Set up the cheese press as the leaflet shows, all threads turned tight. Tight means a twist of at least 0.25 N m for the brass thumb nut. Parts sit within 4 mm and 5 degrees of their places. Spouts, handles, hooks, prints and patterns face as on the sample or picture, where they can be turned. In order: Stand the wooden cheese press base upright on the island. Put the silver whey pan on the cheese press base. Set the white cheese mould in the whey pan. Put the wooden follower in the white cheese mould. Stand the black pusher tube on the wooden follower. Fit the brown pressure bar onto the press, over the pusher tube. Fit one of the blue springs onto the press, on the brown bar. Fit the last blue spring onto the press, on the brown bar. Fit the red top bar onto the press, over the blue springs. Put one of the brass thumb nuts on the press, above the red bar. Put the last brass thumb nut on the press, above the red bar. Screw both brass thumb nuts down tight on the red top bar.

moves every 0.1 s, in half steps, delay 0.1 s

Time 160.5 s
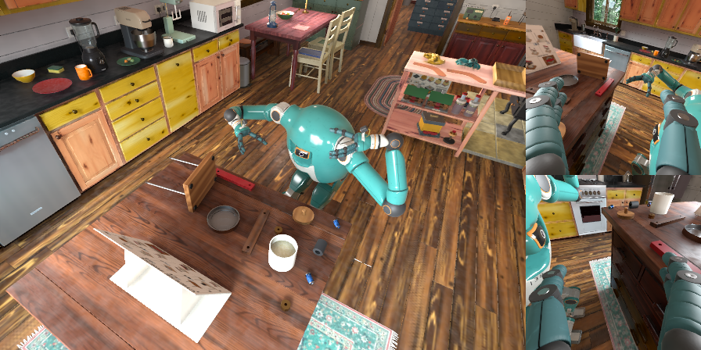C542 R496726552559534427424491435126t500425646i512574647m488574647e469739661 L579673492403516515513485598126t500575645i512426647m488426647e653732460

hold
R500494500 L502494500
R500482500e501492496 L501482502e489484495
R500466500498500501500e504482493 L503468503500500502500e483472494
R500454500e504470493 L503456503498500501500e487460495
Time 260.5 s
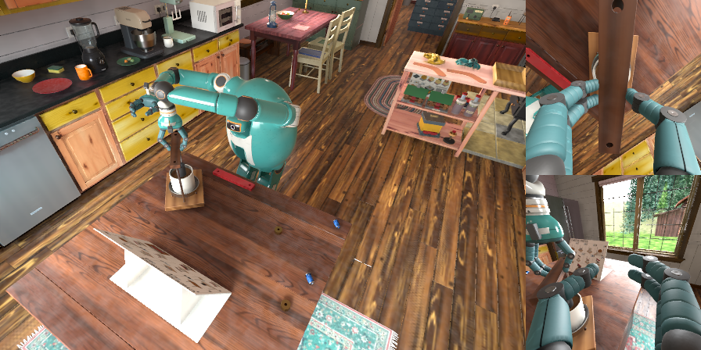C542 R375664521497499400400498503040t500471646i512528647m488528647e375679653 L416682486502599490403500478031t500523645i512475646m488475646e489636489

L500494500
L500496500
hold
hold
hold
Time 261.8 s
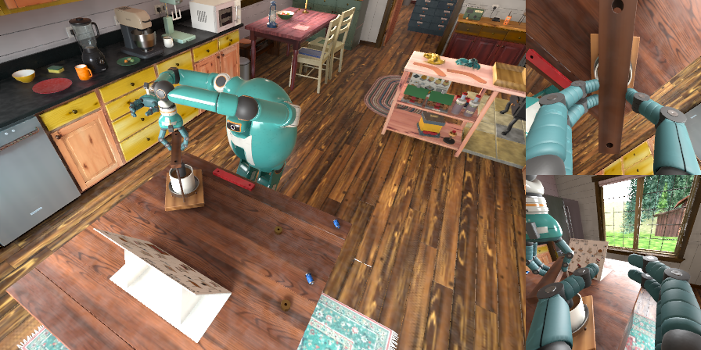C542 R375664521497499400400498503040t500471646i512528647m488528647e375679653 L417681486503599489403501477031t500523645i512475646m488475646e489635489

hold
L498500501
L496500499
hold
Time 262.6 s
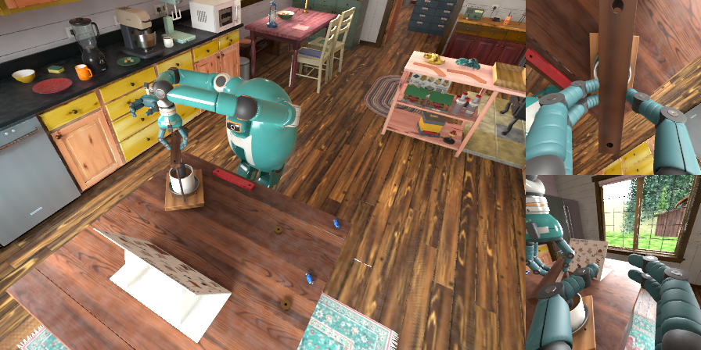C542 R375664521497499400400498503040t500471646i512528647m488528647e375679653 L417681486504599489403501478031t500523645i512475646m488475646e488635489

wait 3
L502500500
L502504500
L500508500
L500510500t500469485i500528488m500528488
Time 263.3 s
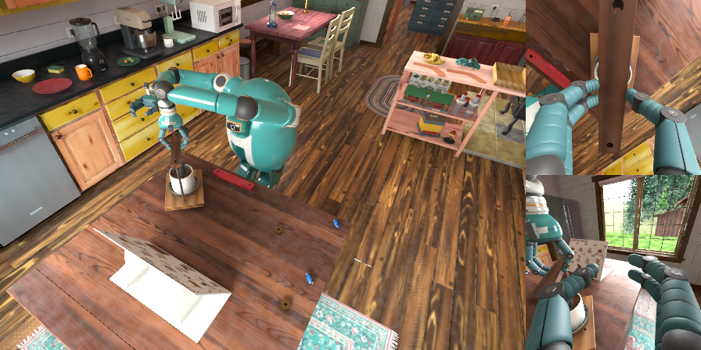C542 R375664521497499400400498503040t500471646i512528647m488528647e375679653 L417682486503599489403501478031t500523645i512475646m488475646e489635489

L500500500
L500494500
hold
hold
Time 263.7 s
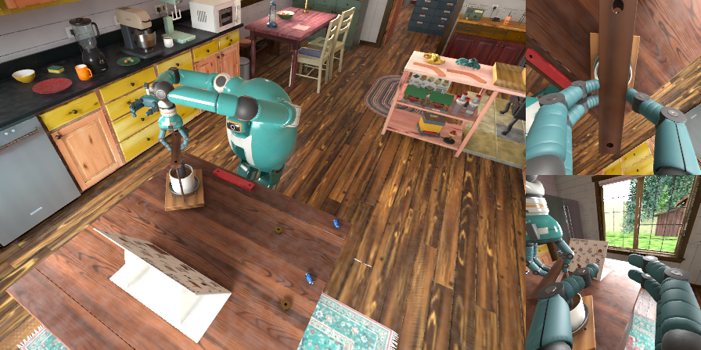C542 R375664521497499400400498503040t500471646i512528647m488528647e375679653 L417682486504599489403501478031t500523645i512476646m488476646e489635489

hold
L500500500
L498498500
L497498503
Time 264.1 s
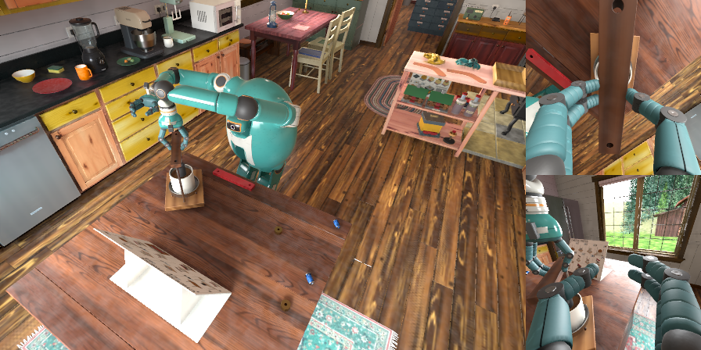C542 R375664521497499400400498503040t500471646i512528647m488528647e375679653 L417681486503599489403501478031t500523645i512476646m488476646e489635489

L496498507500502502500
L497500505
L496500499
L497500495
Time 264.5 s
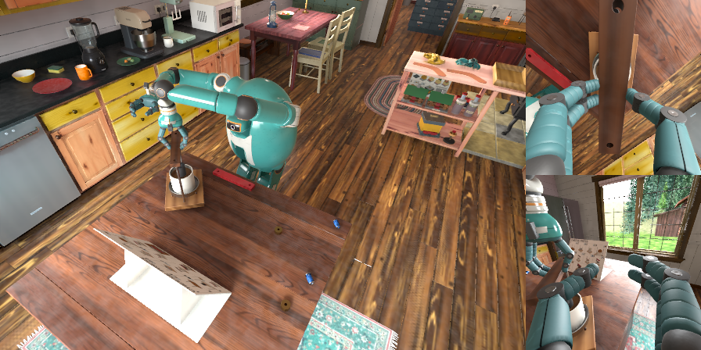C542 R375664521497499400400498503040t500471646i512528647m488528647e375679653 L416681487502599489402500478031t500523645i512476646m488476646e489635489

L497500493
L501500494
L503500497
L505500497
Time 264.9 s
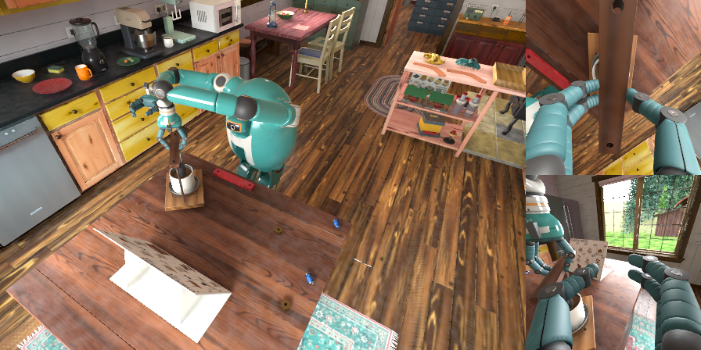C542 R375664521497499400400498503040t500471646i512528647m488528647e375679653 L416681486503599489402500478031t500523645i512476646m488476646e488635489

L505500497
L506498499
L505498503
L503500507
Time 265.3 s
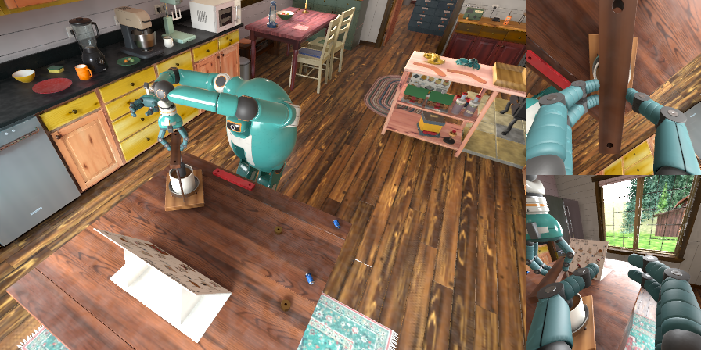C542 R375664521497499400400498503040t500471646i512528647m488528647e375679653 L417681485503599489402500478031t500523645i512476646m488476646e489635488

L501500506
L499498506
hold
L498500501
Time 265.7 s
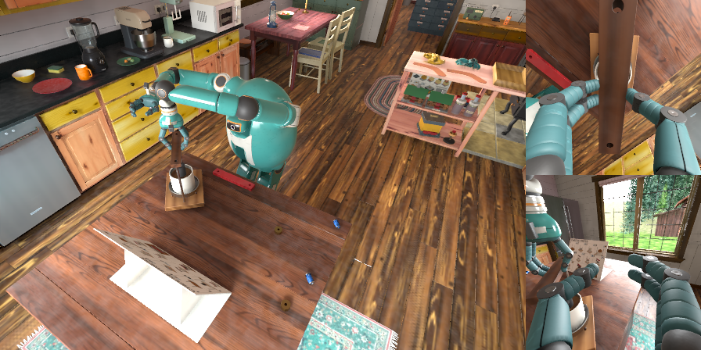C542 R375664521497499400400498503040t500471646i512528647m488528647e375679653 L417681487503599489402500478031t500523645i512476646m488476646e490635489

L496500499
L497500497
hold
L500502498
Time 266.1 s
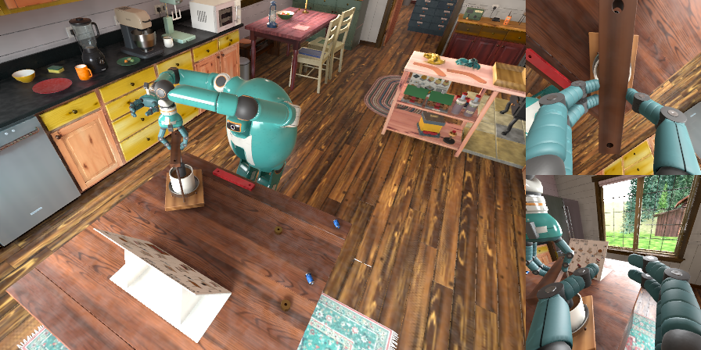C542 R375664521497499400400498503040t500471646i512528647m488528647e375679653 L417681486503599489402500478031t500523645i512476646m488476646e489635489

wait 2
L500498500
hold
L500500500
L500504500
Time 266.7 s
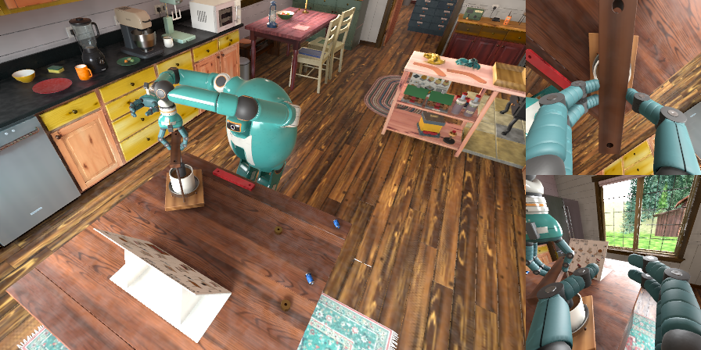C542 R375664521497499400400498503040t500471646i512528647m488528647e375679653 L417681486503599489402500478031t500523645i512476646m488476646e489635489

L500506500
L500508500
L500510500
L500510500
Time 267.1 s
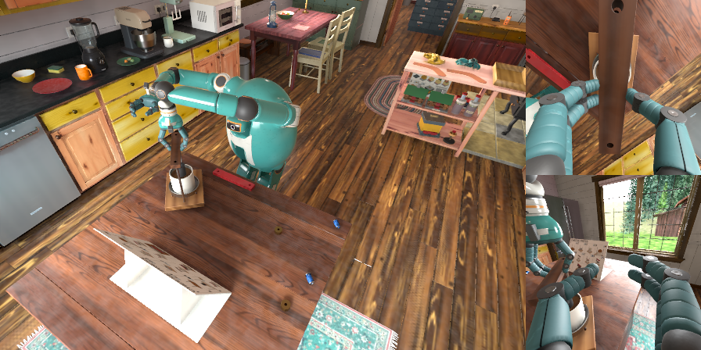C542 R375664521497499400400498503040t500471646i512528647m488528647e375679653 L417682486502599489402500478031t500523645i512476646m488476646e489636488

L500510500
L500510500
L500510500
L500508500
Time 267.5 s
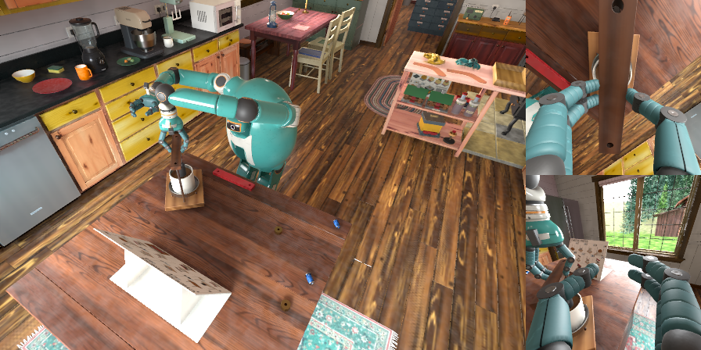C542 R375664521497499400400498503040t500471646i512528647m488528647e375679653 L417685486503599489402500478031t500523645i512476646m488476646e489637488

L500498500
L500494500
hold
hold
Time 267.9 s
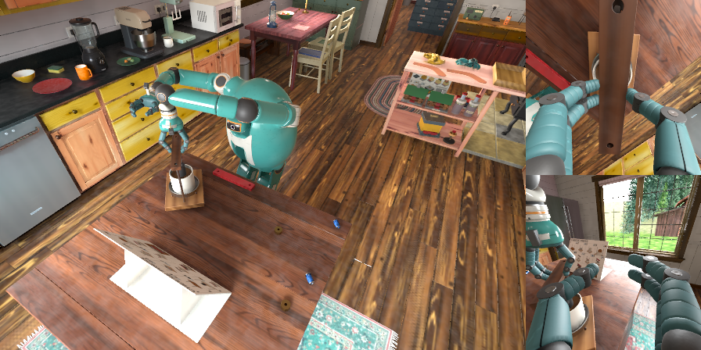C542 R375664521497499400400498503040t500471646i512528647m488528647e375679653 L417684486503599489402500478031t500524645i512476646m488476646e489636488

L500500500
hold
L498498500
L499496498502500500500
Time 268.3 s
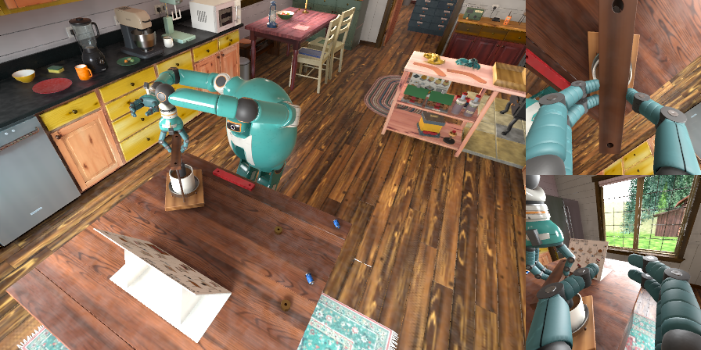C542 R375664521497499400400498503040t500471646i512528647m488528647e375679653 L417684486503599489402500478031t500524645i512476646m488476646e489636488

L499498498
L499500496t500469486
hold
L500500498
L502500499
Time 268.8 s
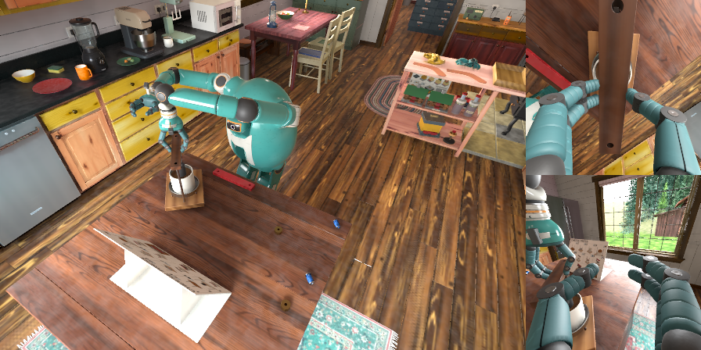C542 R375664521497499400400498503040t500471646i512528647m488528647e375679653 L417684486502599490402500478031t500524645i512476646m488476646e489637488

hold
L500500500500498498500
hold
L498500501500500500500
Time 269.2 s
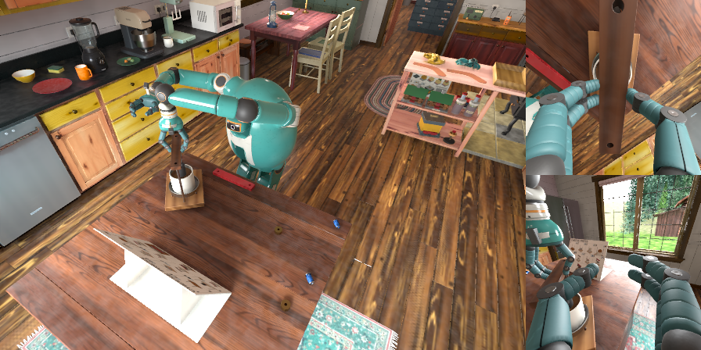C542 R375664521497499400400498503040t500471646i512528647m488528647e375679653 L417684486503599490403501478031t500524645i512476646m488476646e489637488

L498500500
L498500500
hold
L499500498
hold
L500500498
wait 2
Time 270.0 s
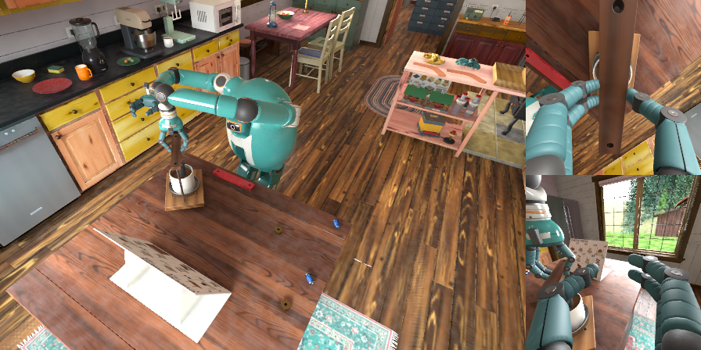C542 R375664521497499400400498503040t500471646i512528647m488528647e375679653 L417684486503599490402501478031t500524645i512476646m488476646e489637488

L500500500
L500502500
L500504500
L500506500
L500506500
L500508500
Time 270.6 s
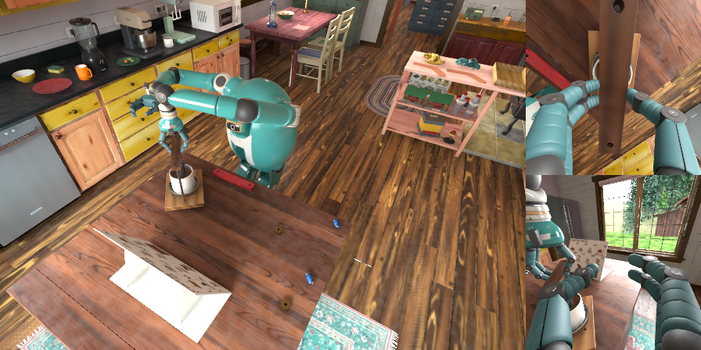C542 R375664521497499400400498503040t500471646i512528647m488528647e375679653 L417685486503599490402501478031t500524645i512476646m488476646e489637488

hold
L500496500
L500494500
hold
hold
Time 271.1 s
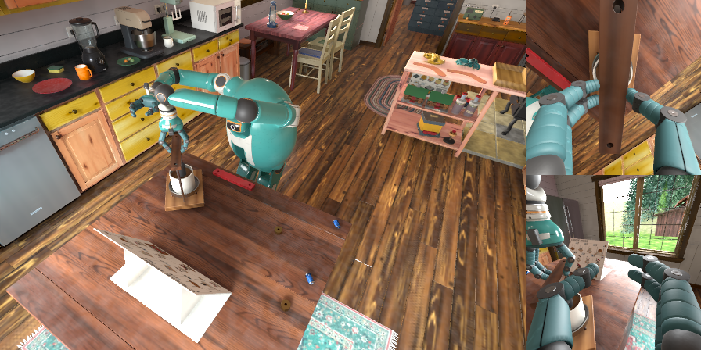C542 R375664521497499400400498503040t500471646i512528647m488528647e375679653 L417684486503599490402501478031t500524645i512476646m488476646e489637488

hold
hold
R500500500 L499498504
L499498506
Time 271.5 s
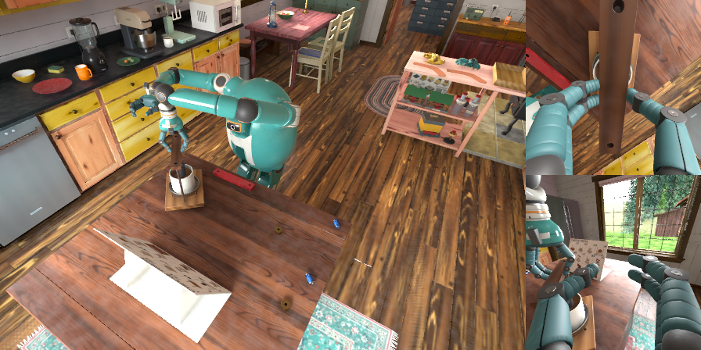C542 R375664521497499400400498503040t500471646i512528647m488528647e375679653 L417684486503599490403501478031t500524645i512476646m488476646e489637488

hold
L498500501
L496500499
L497500497
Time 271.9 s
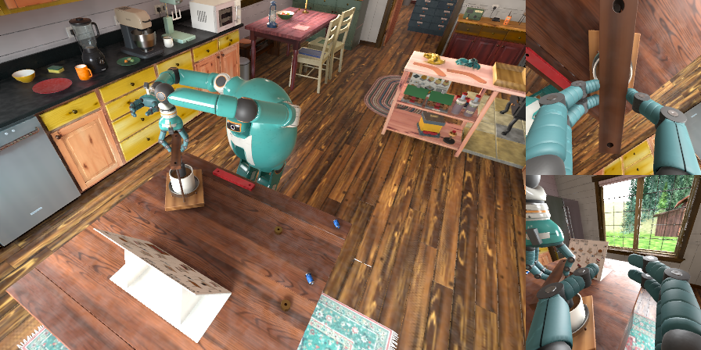C542 R375664521497499400400498503040t500471646i512528647m488528647e375679653 L416684487503599490403501478031t500524645i512476646m488476646e489637488

hold
L499500496
hold
L501500496
L503500497
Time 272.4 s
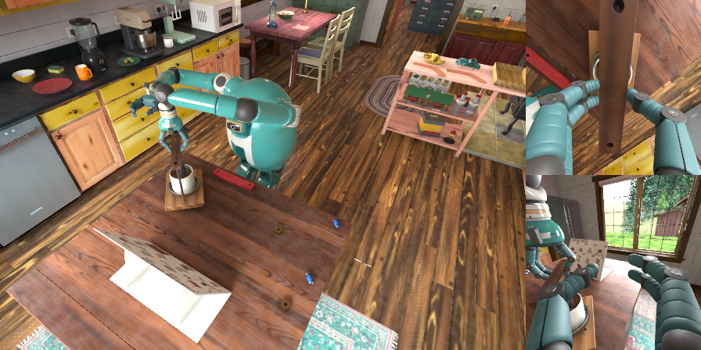C542 R375664521497499400400498503040t500471646i512528647m488528647e375679653 L417684486503599490402501478031t500524645i512476646m488476646e489637488

L502500499
L502500500
L501500502
L501500504
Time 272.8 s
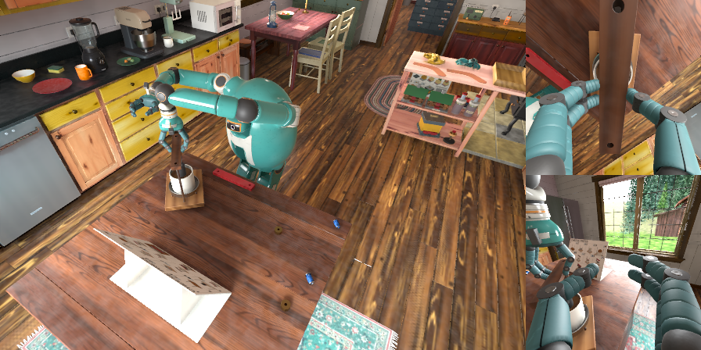C542 R375664521497499400400498503040t500471646i512528647m488528647e375679653 L417684486503599490403501478031t500524645i512476646m488476646e489637488

L499500504
L498498501
hold
L498500500
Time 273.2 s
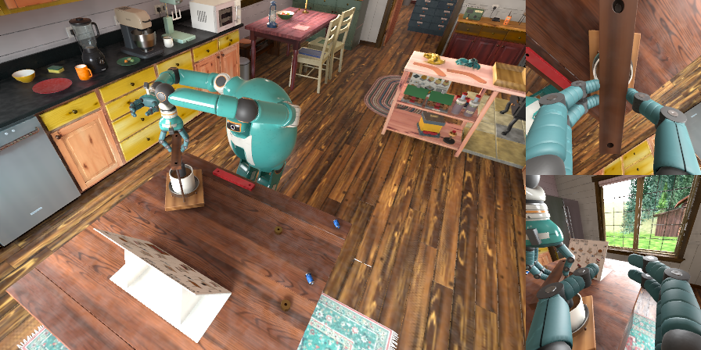C542 R375664521497499400400498503040t500471646i512528647m488528647e375679653 L417684487503599490403501478031t500524645i512476646m488476646e489637488

L499502498
hold
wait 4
L500500500
L500502500
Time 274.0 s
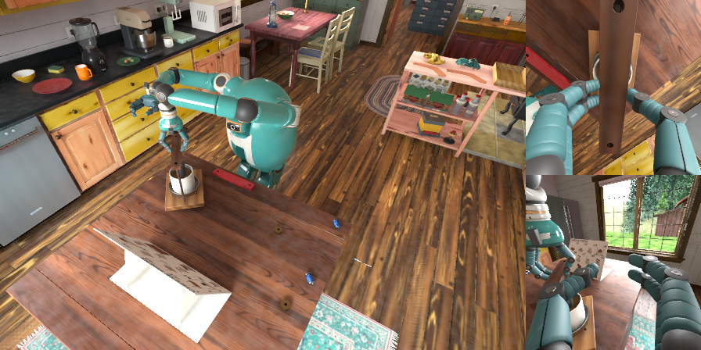C542 R375664521497499400400498503040t500471646i512528647m488528647e375679653 L417684486503599490402501478031t500524645i512476646m488476646e489637488

hold
hold
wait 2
L498504500
L500506500
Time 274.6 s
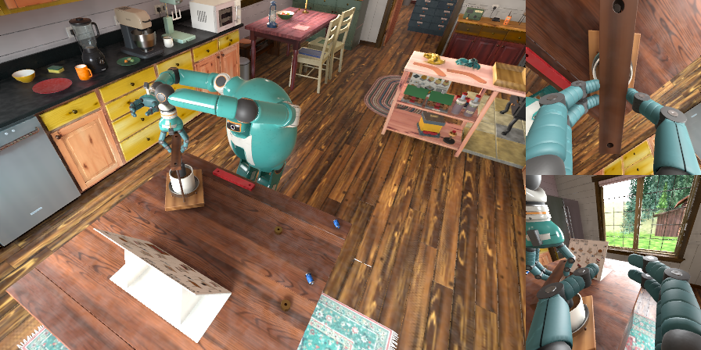C542 R375664521497499400400498503040t500471646i512528647m488528647e375679653 L417685486503599490402501478031t500524645i512476646m488476646e489637488

L500508500
L498496500
hold
hold
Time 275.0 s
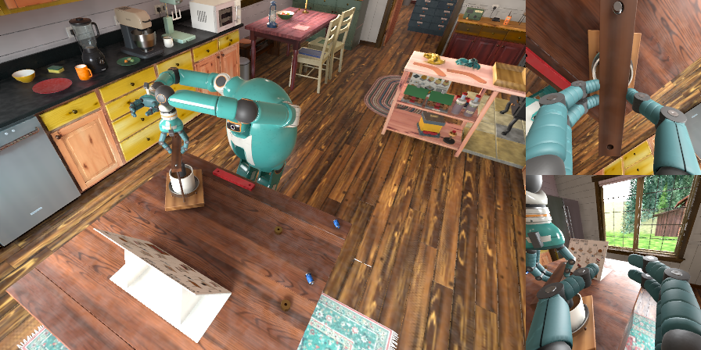C542 R375664521497499400400498503040t500471646i512528647m488528647e375679653 L417685486503599490403501478031t500524645i512476646m488476646e489637488

L500498500
hold
hold
L501496502498500500500
L503498505
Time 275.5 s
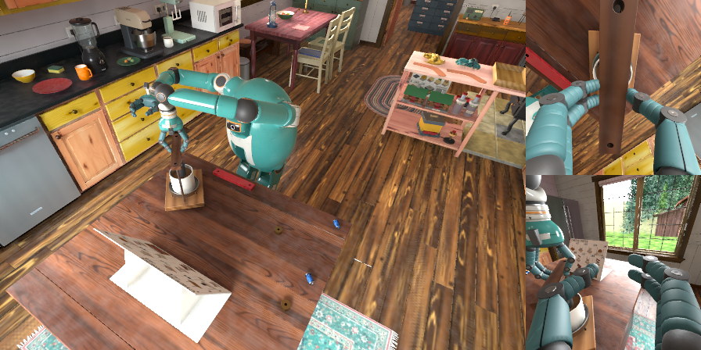C542 R375664521497499400400498503040t500471646i512528647m488528647e375679653 L417684486503599490402501478031t500524645i512476646m488476646e489637488

L501500504
hold
L495500503
L496500501
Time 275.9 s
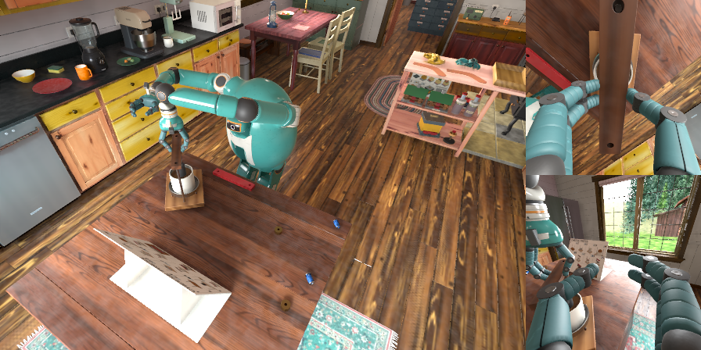C542 R375664521497499400400498503040t500471646i512528647m488528647e375679653 L417684487503599489402501478031t500524645i512476646m488476646e489636488

L496500501
L496498499
L497498497
L497500497
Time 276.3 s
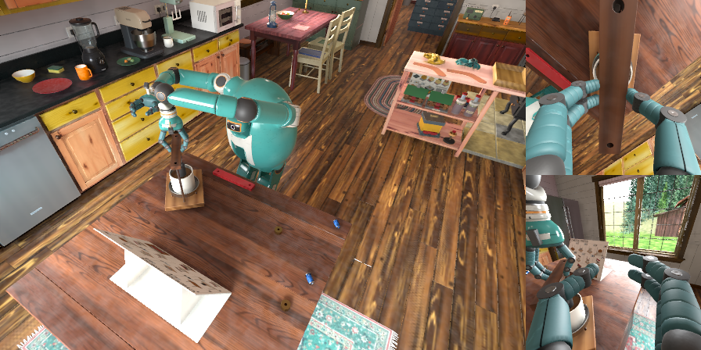C542 R375664521497499400400498503040t500471646i512528647m488528647e375679653 L416684487503599489402501478031t500524645i512476646m488476646e488637488

L497500495
L499498494
hold
L501500496
L503500497
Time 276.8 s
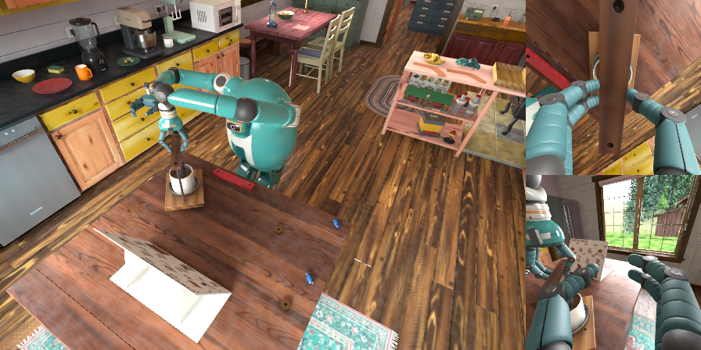C542 R375664521497499400400498503040t500471646i512528647m488528647e375679653 L417684486503599489402501478031t500524645i512476646m488476646e489637488

L502500499
L504498501
hold
L501500502
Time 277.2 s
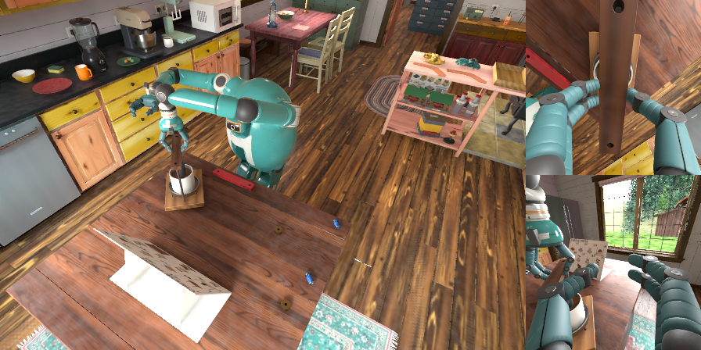C542 R375664521497499400400498503040t500471646i512528647m488528647e375679653 L417684486503599489402501478031t500524645i512476646m488476646e489637488

L501500504
L499500504
L498498501
L498500500
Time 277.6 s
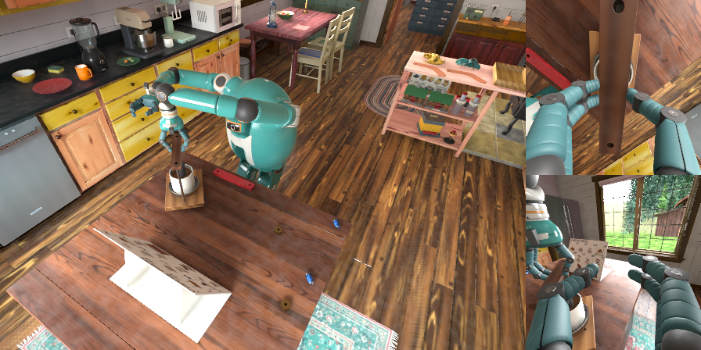C542 R375664521497499400400498503040t500471646i512528647m488528647e375679653 L417684487503599489402501478031t500524645i512476646m488476646e489636488

hold
L499502498
hold
hold
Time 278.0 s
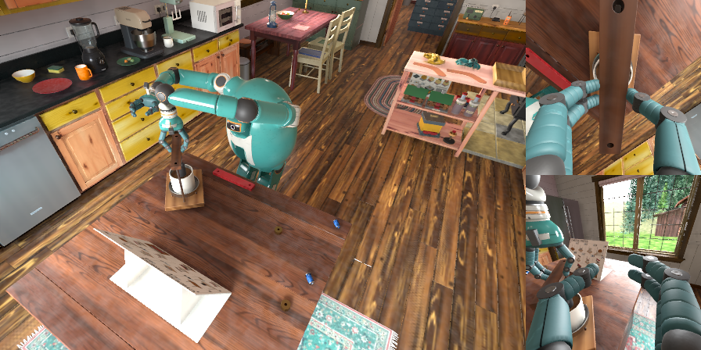C542 R375664521497499400400498503040t500471646i512528647m488528647e375679653 L417684486503599489402501478031t500524645i512476646m488476646e489637488

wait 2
L500500500
L500504500
L500508500
L500506500
hold
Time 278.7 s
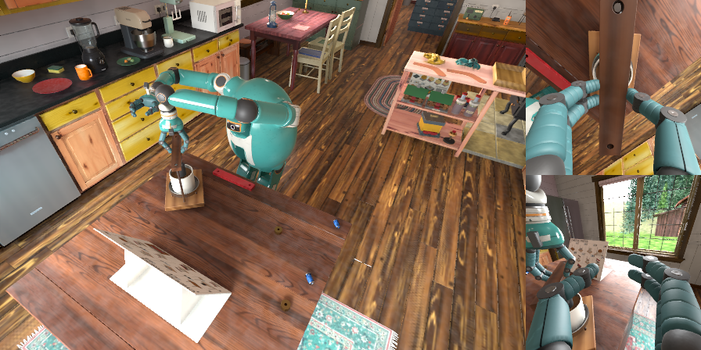C542 R375664521497499400400498503040t500471646i512528647m488528647e375679653 L417685486503599489402501478031t500524645i512476646m488476645e489637488

hold
L500512500
L500524500
L500532500
